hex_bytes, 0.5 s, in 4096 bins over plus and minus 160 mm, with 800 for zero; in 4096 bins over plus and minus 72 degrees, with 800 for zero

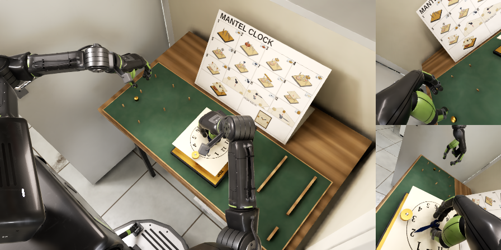R 1 898 462, 0 100 1, -59 -1 81, 22, tips 14 29 124, 23 66 125, 6 66 125, -10 41 62, -22 40 56. L -237 874 687, 0 100 0, -67 0 -74, 35, tips 15 -22 124, 24 -72 125, 6 -72 125, -10 -40 66, -21 -39 60. Base. Camera 1007, -7 87 49, 100 8 0

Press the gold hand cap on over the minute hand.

7F17DC6F88067FC805B9F80B7E57FF8008008008008008008017FE8248027F9822800800800800800800A1E800800800800800800800800800800800800800800800800800800
